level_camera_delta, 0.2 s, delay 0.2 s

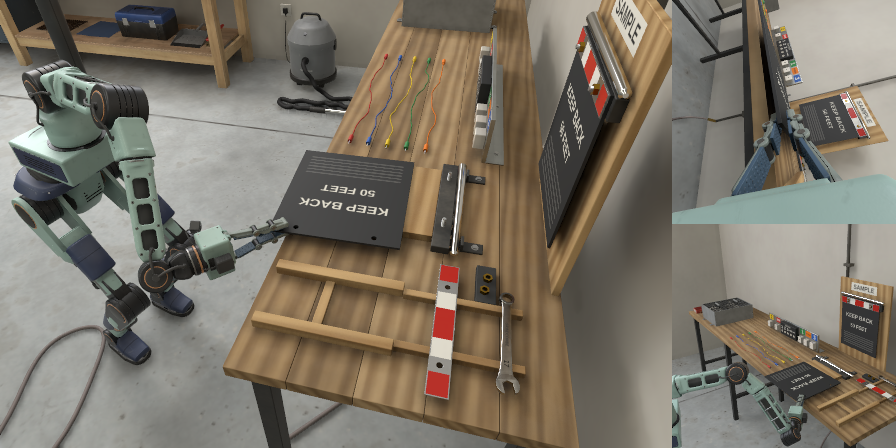R -139 725 779, 86 2 51, 1 -100 1, 12. Base. Camera 750, -1 67 74, 100 1 0

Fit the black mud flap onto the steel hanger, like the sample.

R496501500500500500505
